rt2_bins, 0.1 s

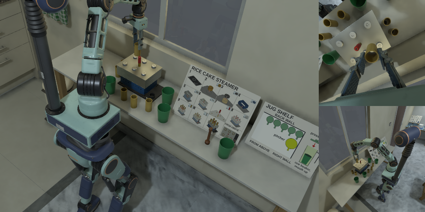R 573 145 268, -1 0 -100, 33 94 0, 37. Base. Camera -737 -800 1308, 63 37 -69, 55 -83 6

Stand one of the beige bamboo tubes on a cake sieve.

0 128 126 128 127 127 127 254 128 128 128
